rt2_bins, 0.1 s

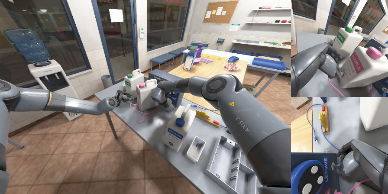R 707 -170 951, 83 -31 -47, -56 -46 -69, 34, tips 16 22 123, 26 72 125, 6 73 124, -13 40 67. L 684 136 1016, 45 -73 -51, -83 -56 8, 34, tips 18 -21 124, 26 -72 124, 6 -72 124, -13 -40 66. Base. Camera 136 4 1475, 77 3 -63, 4 -100 0

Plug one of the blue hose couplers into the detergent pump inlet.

0 125 130 126 123 131 133 166 128 128 128 128 128 128 128 128 128 128 128 128 128 128 128 128 128 128 164 128 128 128 128 128 128 128 128 128 128 128 128 128 128 128
